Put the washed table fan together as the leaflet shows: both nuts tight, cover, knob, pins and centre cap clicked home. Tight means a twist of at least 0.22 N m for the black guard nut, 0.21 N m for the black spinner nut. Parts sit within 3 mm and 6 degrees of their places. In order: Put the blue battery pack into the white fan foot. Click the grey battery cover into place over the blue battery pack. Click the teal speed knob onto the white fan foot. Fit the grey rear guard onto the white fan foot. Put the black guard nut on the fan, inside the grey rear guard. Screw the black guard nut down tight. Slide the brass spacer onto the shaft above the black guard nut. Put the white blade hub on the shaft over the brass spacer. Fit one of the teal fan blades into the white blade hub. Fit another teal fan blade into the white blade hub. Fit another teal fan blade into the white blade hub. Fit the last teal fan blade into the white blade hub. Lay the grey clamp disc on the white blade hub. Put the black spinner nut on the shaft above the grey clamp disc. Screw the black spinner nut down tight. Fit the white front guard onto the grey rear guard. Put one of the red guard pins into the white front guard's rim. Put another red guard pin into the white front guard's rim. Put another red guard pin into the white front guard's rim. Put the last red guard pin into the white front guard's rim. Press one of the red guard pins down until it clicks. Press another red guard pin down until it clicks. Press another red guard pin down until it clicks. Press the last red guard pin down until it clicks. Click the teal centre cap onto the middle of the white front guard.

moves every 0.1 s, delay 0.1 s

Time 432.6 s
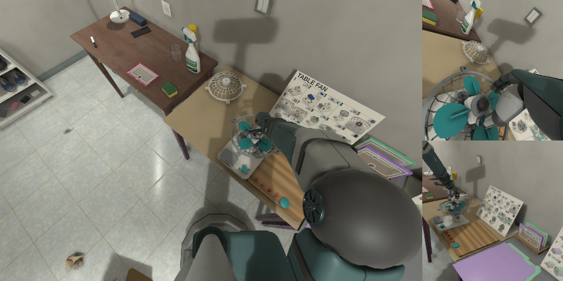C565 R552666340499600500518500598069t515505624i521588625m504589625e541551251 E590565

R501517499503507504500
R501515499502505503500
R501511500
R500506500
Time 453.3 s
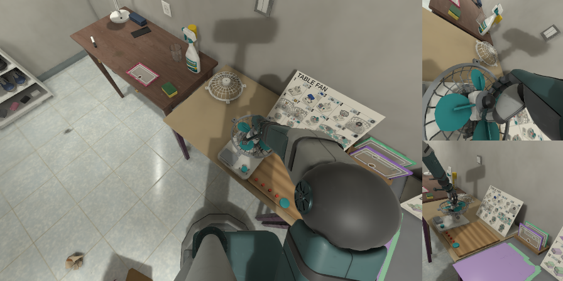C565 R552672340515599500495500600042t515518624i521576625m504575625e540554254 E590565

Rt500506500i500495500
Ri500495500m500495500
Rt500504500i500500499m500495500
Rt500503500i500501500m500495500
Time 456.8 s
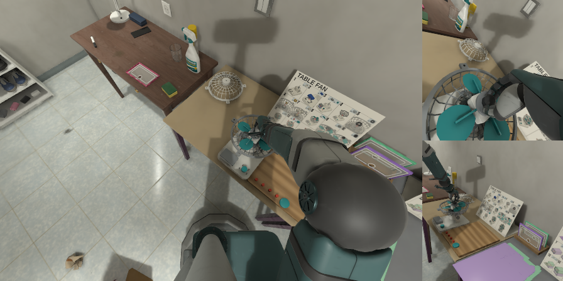C565 R552672340495600502525499597022t513529624i521566625m504565625e542554253 E590565

R500500500500504502500
R501500500501505504500
R501500500501506504500
R501500500501506504500
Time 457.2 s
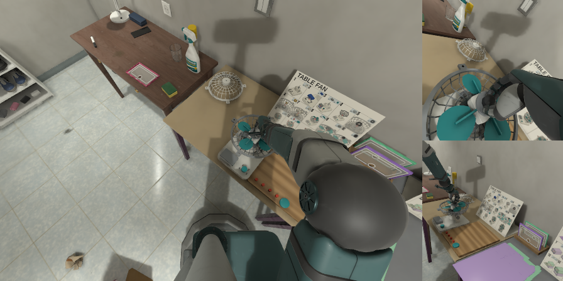C565 R553672340492600503529499596022t513529624i521566625m504565625e542553253 E590565

R501500500501505504500t510530488m500488496
hold
hold
R500501500500503502500
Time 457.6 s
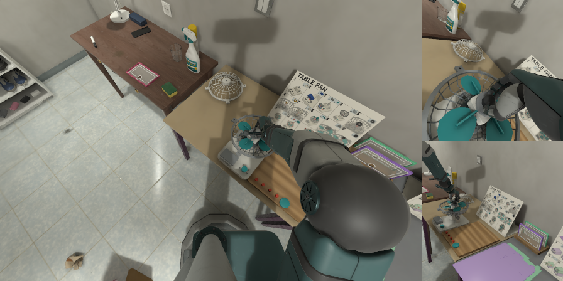C565 R553672340488599505534499594022t513529624i522566625m504565625e542553253 E590565

R500501500500505503500
R501501500501505504500
R501501500501505504500
R500501500500504503500t511530487m501489497
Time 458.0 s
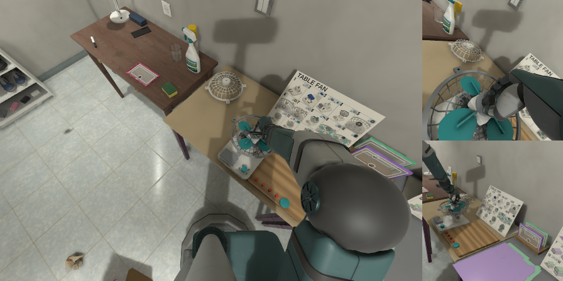C565 R553672340486599507538499592022t513529624i522566625m504565624e542553253 E590565

hold
hold
R499501500500501501500
hold
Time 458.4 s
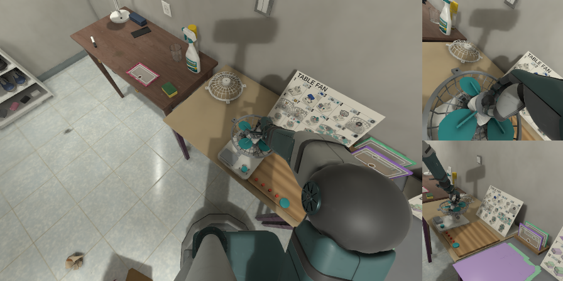C565 R553672340484598508541499591022t514528624i522566625m504564624e543553253 E590565

Rt511531487
hold
R500501500500503502500
R500501500501505504500
R500501500501506505500
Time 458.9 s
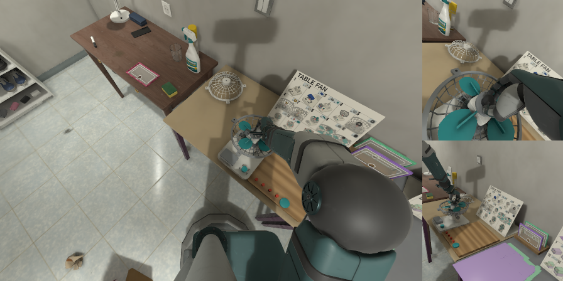C565 R553672340483598509542499591022t514528624i522566625m504564624e543553253 E590565

R500501500501505504500
R499501500500504503500t512531487m500490498
hold
hold
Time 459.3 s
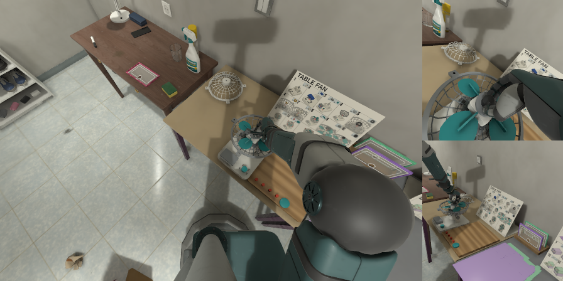C565 R553672340480597512546499589022t514528624i522566625m505565624e543553253 E590565

Rt510524492i499489497m500493499
Rt504508498i499496499m500497500
Rt500499500i500501500m500501500
Rt500497500i500503500m500503500
R499501500t500496500i500505500m500506501
Rt502490500i500510500m500512501
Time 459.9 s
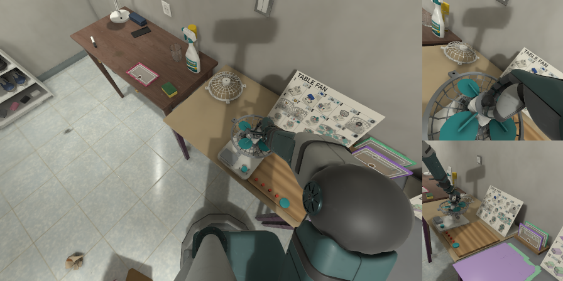C565 R553672340480597511547500588027t513525624i522569625m505565623e543553253 E590565

Rt502490500i500507500m499513502
Rt501495500i500503500m499513502
Rm499511502
Rt500501500m500505501
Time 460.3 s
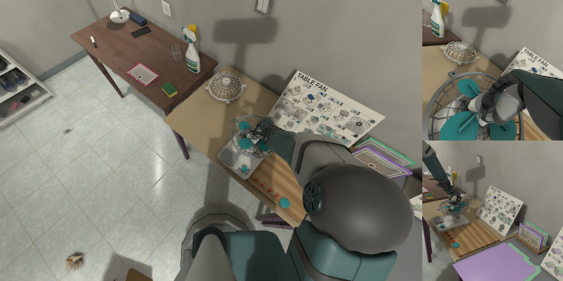C565 R553672340479597511548500588046t515517624i522576625m504579625e543553253 E590565

Rt500501500m500497500
Rm500494500
hold
Rm500497500
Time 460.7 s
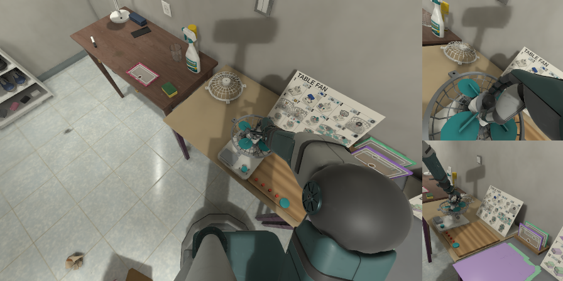C565 R553672340479597511548500588044t515518624i522576625m504578626e543553253 E590565

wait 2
Rm500498499
hold
Rm501497499
R499500500500498498500
R499500500499496497500
R499500500499493495500m500497500
R498500500498491494500m500497500
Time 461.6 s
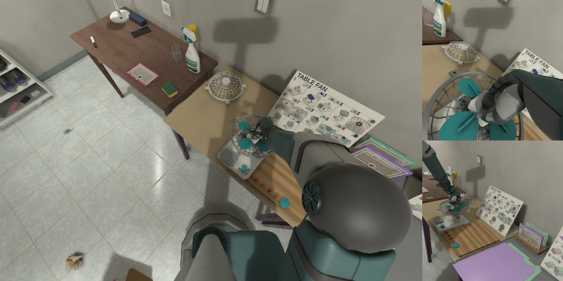C565 R553672341481598510545499589043t515518624i522576625m505576625e543553253 E590565

R498499500498491493500m500497500
R498500500498491493500
R498500500499491493500
R498500500498491493500
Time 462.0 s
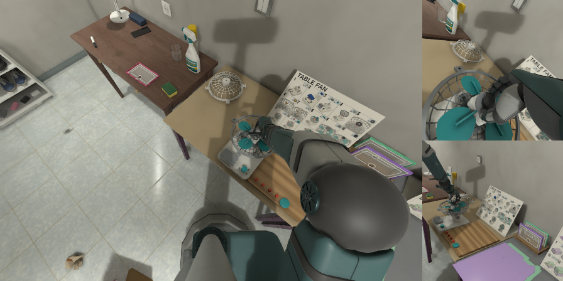C565 R553672341490599506533498595043t515518624i522576625m504575626e542553253 E590565

R498500500498491493500
R499500500498491493500m500498499
R499499500498491493500
R498499500498491494500
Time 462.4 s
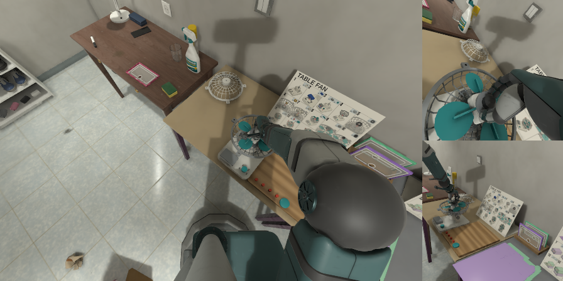C565 R553672341499600503519498598042t515518624i522576625m504574625e541554253 E590565

R498500500499491494500
R498500500499491493500m500501500
R499500500499492494500m500502500
R499499500499494496500
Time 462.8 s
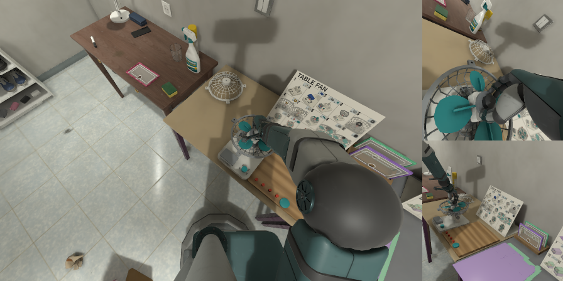C565 R552672341509600501505499600042t515518624i522576625m504573625e541554254 E590565

R499500500499496498500
hold
R500500499500500500500
hold
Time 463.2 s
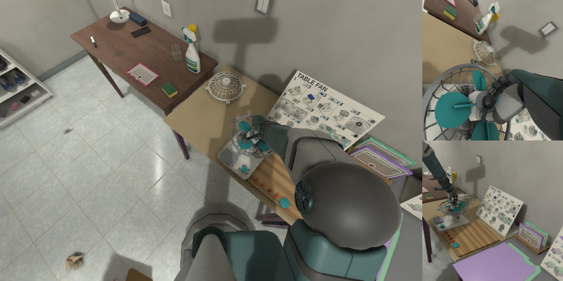C565 R552672341513599500499500600043t515518624i522576625m504575625e541554254 E590565

hold
Rt500504500i499496500m500496500
hold
R500500500t500504500i500496500
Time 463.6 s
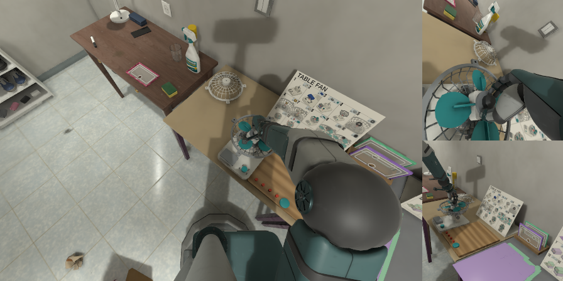C565 R552672340513599500499500600039t515519624i521574625m504573625e541554254 E590565

Rt500504500i500501500m500496500
hold
Rt500503500m500496500
Rt500503500m500496500
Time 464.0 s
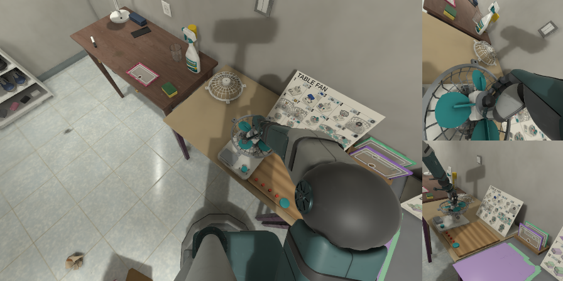C565 R552672340513599500499500600033t515523624i521574625m504569625e541554254 E590565

Rt500504500
Rm500501500
Rt500505500
Rt500505500m500501500
Rt500501500
Rt501512497i500493499m500496499
Rt502523493i500485497m500492498
Rt503533488i499480495m500489497
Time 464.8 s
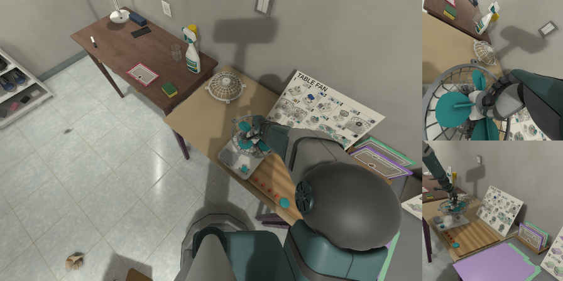C565 R552672340513599500499500600031t515525625i521574625m504568625e541554254 E590565

Rt503529489i499486496m500489496
Rt503529489i499487497m500488496
R501501501500501501500
R501500501500503502500i500487496
R501500501501504503500
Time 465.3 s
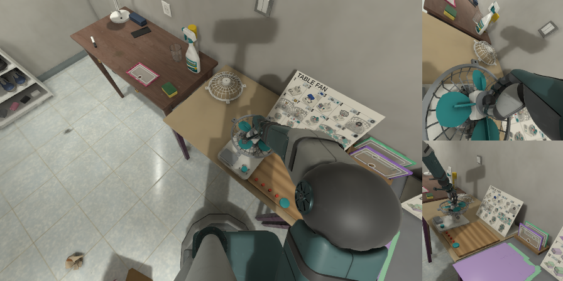C565 R552672340512599500500500600022t515529624i521567624m504566625e541554254 E590565

R502500501501505504500
R502500501500506504500
R502500501500506504500
R502500500501506504500
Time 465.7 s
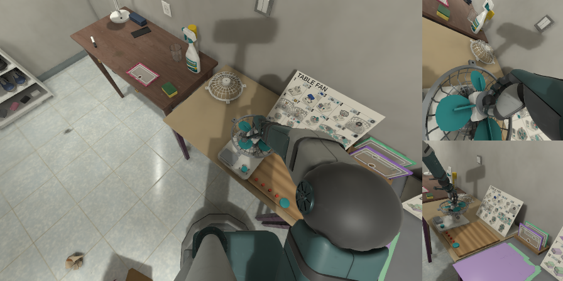C565 R552672340507600500507500600022t514529624i522566624m504566625e541554254 E590565

R502500500501505503500
R502500500500503502500
hold
Rt506530488m501487495
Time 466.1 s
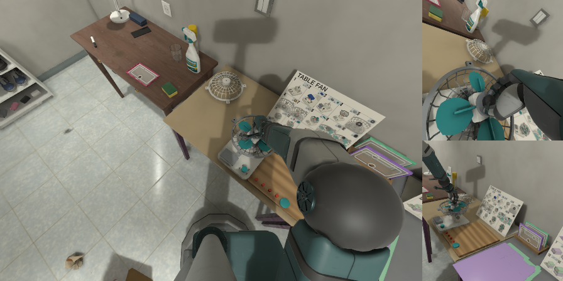C565 R552672340503600500512499599022t513529624i522566624m504567625e541554253 E590565

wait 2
R502500500500502501500
R502500500500503502500
R502500500500505504500t507530488
R502500500501507505500
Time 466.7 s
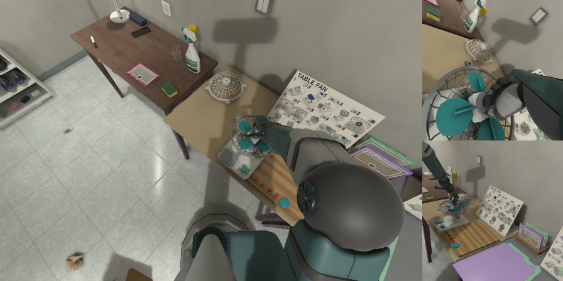C565 R552672340502600500514500599022t513529624i522566624m504567625e541554253 E590565

R503500500501506504500
R503500500500505503500
R502500500500503502500
R502500500t509530488i498489497
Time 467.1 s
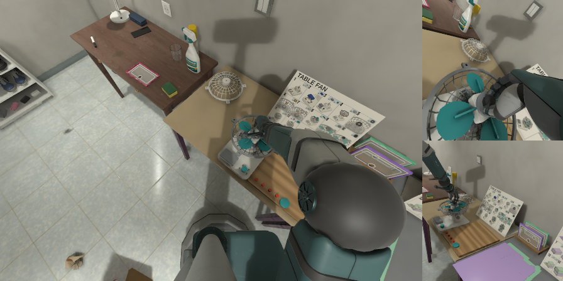C565 R552672340497600501522500598022t512529624i522566624m504567625e542554253 E590565

hold
hold
hold
R502500500500502501500
R503500500500504502500t510530488
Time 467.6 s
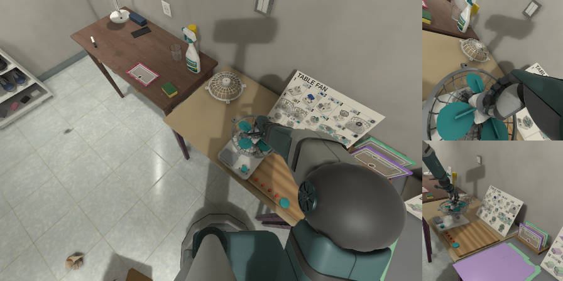C565 R552672340496600501522499597022t513529624i522566624m504567625e542554253 E590565

R503500500501505503500
R503500500501506504500
R503500500501506504500
R503500500500504503500t512530488
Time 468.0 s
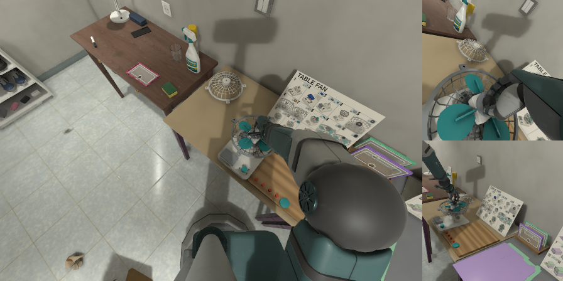C565 R552672341493600503528499596022t512529624i522566624m504567625e542553253 E590565

R503500500500503502500
hold
hold
R503500500500503502500
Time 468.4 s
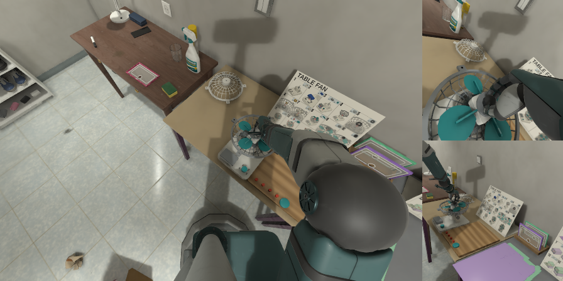C565 R552672341490599504531499595022t512529624i522566625m504567625e542553253 E590565

R503500500501505503500
R503500499501506504500t513530487i498488496
R503500499501505504500
R503500500500504502500
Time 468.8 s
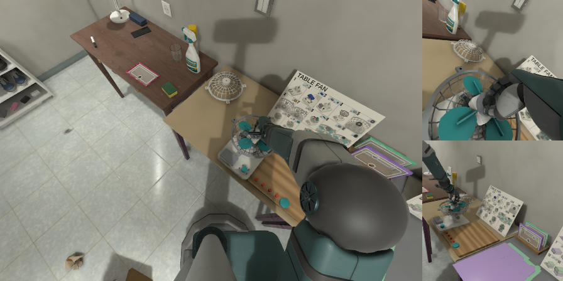C565 R552672341487599506535499594022t512529624i522566625m504567625e542553253 E590565

Rt514530488
hold
hold
R503500499500503502500t515531488
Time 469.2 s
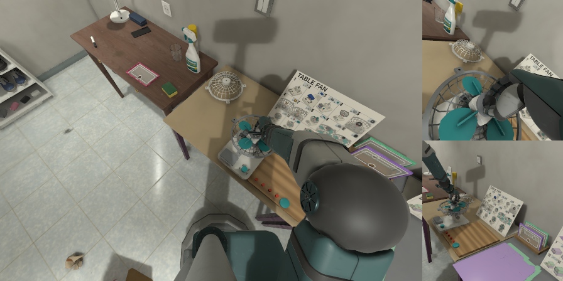C565 R552672341486599506537499593023t512529624i522566625m504567624e542553253 E590565

R503500499501505503500
R503501499501505503500
R503501499500505503500
Rt516531487
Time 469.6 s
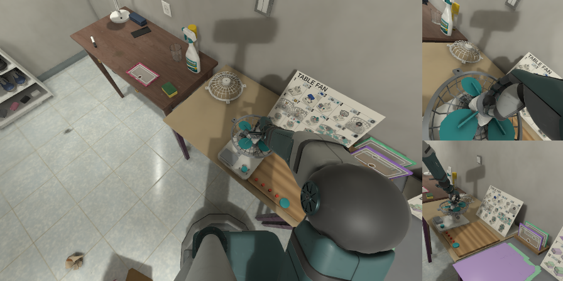C565 R552672341484598508540499592023t512529624i522566625m504567624e542553253 E590565

hold
hold
R502501499500503502500
R503501499501505503500
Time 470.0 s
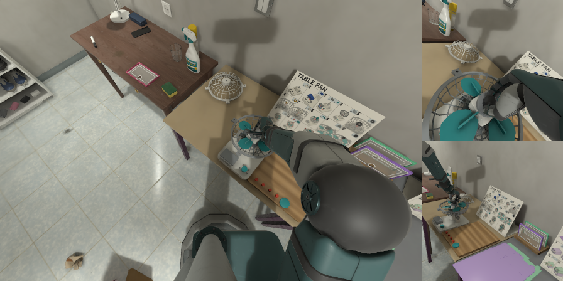C565 R552672341483598509542499591023t513529624i522566625m504567624e542553253 E590565

R503501499501505504500
R503501499500505503500
hold
R502501499500502502500
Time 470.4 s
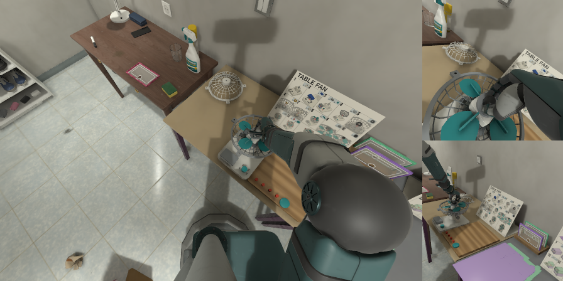C565 R552672341480597511546499589023t516528624i521566625m504567624e542553253 E590565

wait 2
Rt509524491i499490497m500492498
Rt503508498i500497499m500497499
Rt500499500i500501500m500501500
Rt500497500i500503500m500503500
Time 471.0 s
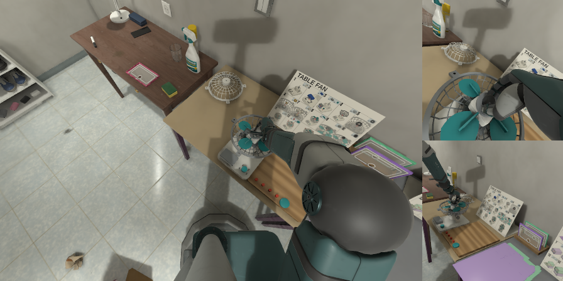C565 R553672340480597512547499588024t516528624i521567625m505566624e543553253 E590565

Rt501495500i500505500m500505501
Rt500489499i500509500m500511501
Rt499489500i500507501m500513502
R500500500500500500500t499495500i500502500m499513502
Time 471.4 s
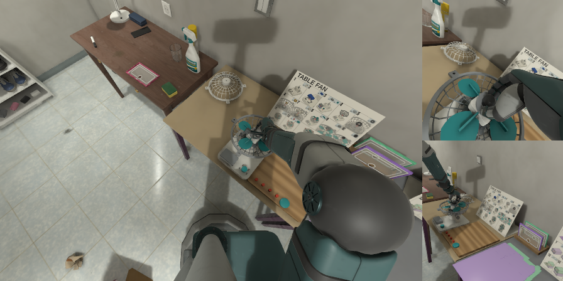C565 R553672340479597512547500588034t517522624i521573625m505569623e543553253 E590565

Rt499500500i500499500m499511502
Rm499501501
Rm500495500
Rm500493500
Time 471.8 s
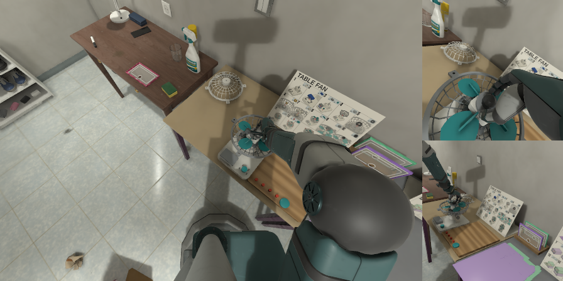C565 R553672340479597511548500588047t515517624i521575625m504583625e543553253 E590565

hold
R500500500
Rm500498499
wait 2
Rm501497500
hold
R500500500499498499500
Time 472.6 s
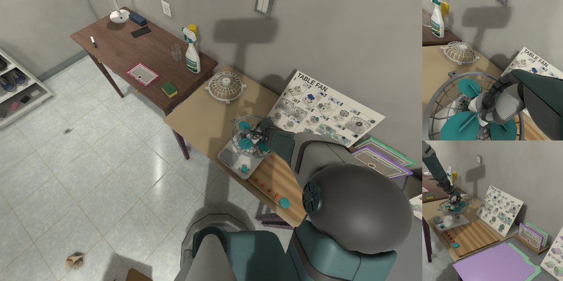C565 R553672340479597512547500588043t515518624i521575625m504577625e543553253 E590565

R499500500499496497500
R498500500499493495500m500497499
R498500500498491494500
R498500500498491493500
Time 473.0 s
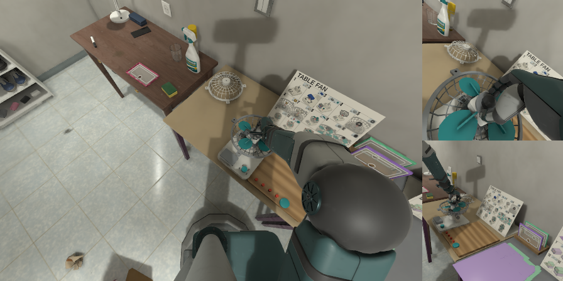C565 R553672340484598509541498591043t515518624i521575625m504576625e542553253 E590565

R498500500498491493500
R498499500498491493500m500497500
R499499500499491493500
R499499500499491493500
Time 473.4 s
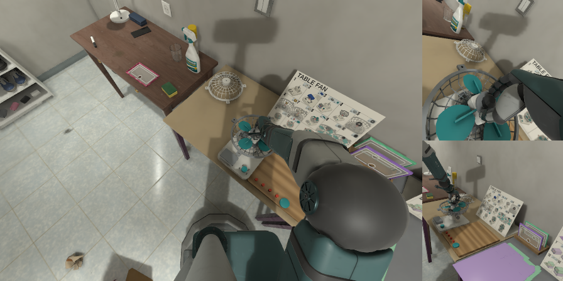C565 R553672340493600504528498596042t515518624i521575625m504575625e542553253 E590565

R499500500498491493500
R498500500498491493500m500500499
R498500500498491494500m500502500
R499500500498491494500
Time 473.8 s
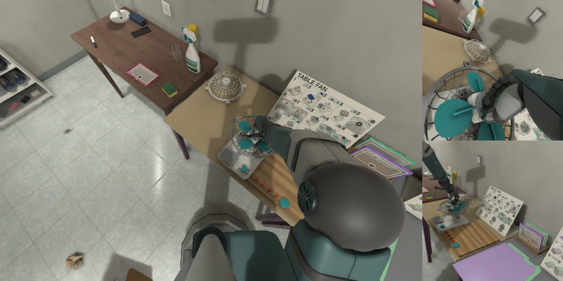C565 R552672340503600502514498599041t515518624i521575625m504573625e541554253 E590565

R499500500499491493500
R499500500499492494500
R498500500499494496500
R499500500499496498500
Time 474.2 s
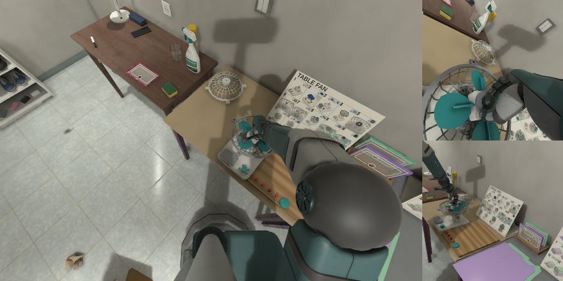C565 R553672340511599501501499600042t515518624i521575625m504575625e541554254 E590565

hold
R500499499500500500500
hold
hold
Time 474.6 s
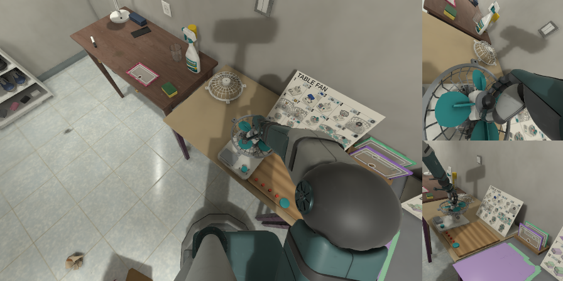C565 R552672340513599500499500600042t515518624i521575625m504575625e541554254 E590565

R500500500t500504500i500496500m500495500
hold
Rt500504500i500496500m500495500
Rt500504500i500496500m500495500
Ri500496500m500495500
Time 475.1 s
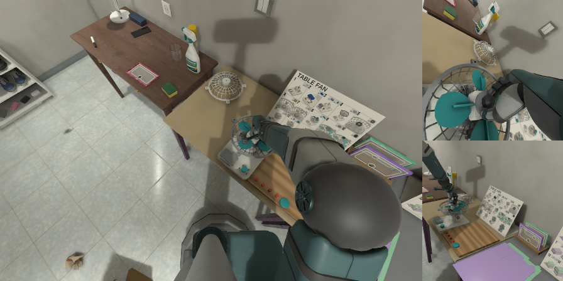C565 R552672340513599500499500600036t515521624i521573625m504571625e541554253 E590565

Rt500503500i500495500m500495500
Rt500503500i500495500m500495500
Rt500504500i500494500m500501500
Rt500499500i500493499m500501499
Ri500492499
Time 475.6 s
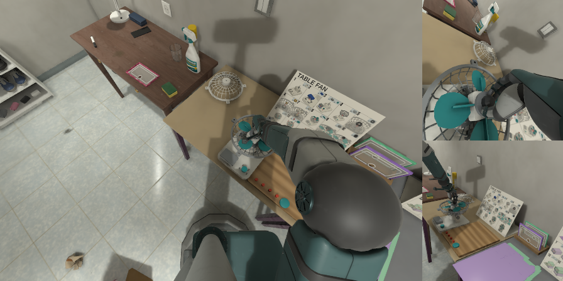C565 R552672341513599501499499600029t515524624i521570626m504566626e540553253 E590565

Ri500492499
Rt500501500i500499500
Rt501512498i500493498m500497499
Rt502523494i499486495m500493498
Rt503531489i499480492m500490496
R501501499500501501500t502529489
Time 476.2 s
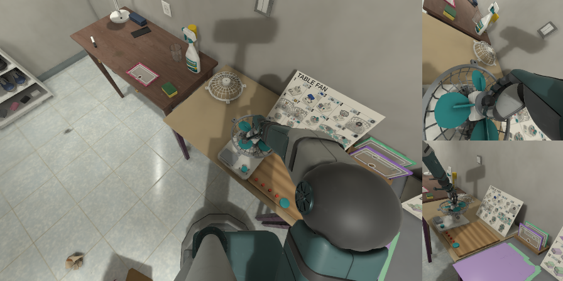C565 R552672341513599501499500600024t516526624i521565625m504566625e540553253 E590565

R501501500500503502500i499480492m501489496
R502500500500505504500i499480493
R502500500500507505500
R502500500500507505500
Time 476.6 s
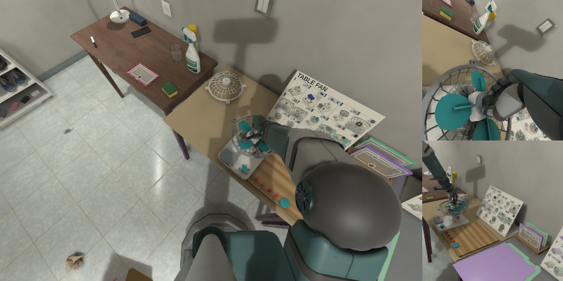C565 R552672341510600500503499600022t515528624i521565625m504566625e541554254 E590565

R502500500500507505500
R502500500500506504500
R502500499501505504500
R502500499501504502500
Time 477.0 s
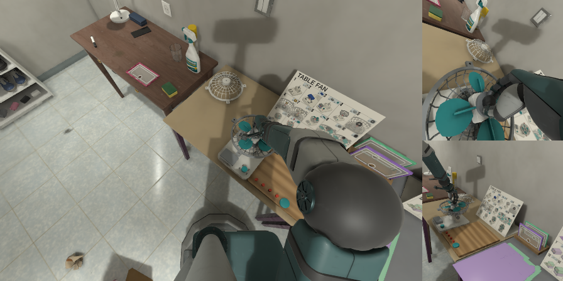C565 R552672341503600500513500599022t513528624i521564625m505566625e541554254 E590565

R502500499500502501500t506528489
hold
hold
R502500499500502501500t507528490
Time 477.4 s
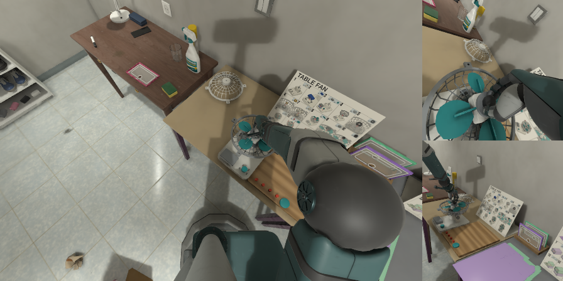C565 R552672341500600500516500599022t513528623i521564625m505566625e541554253 E590565

R502500499500504503500
R503500499501506504500
R503500499501507505500t508529489
R503500499501507505500
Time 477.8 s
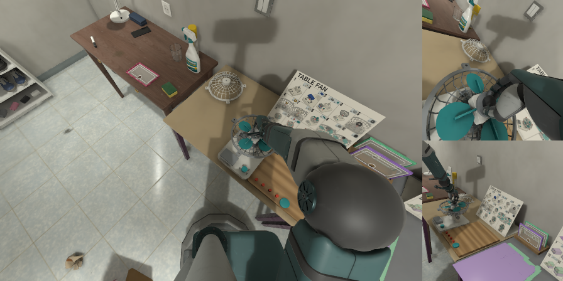C565 R552672341496600502522499598022t512528624i522563625m505566625e541554253 E590565

R503500499500506504500
Rt511529489m499489496
hold
hold
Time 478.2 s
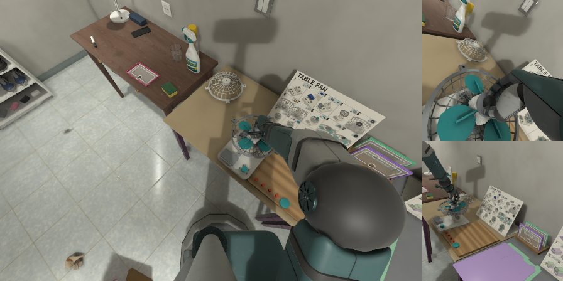C565 R552672341492600502528500596022t511528623i522563625m504566624e542554253 E590565

R503500499501502501500
R503500498501504502500
R503500498501505503500t512529489
R504500498501506504500
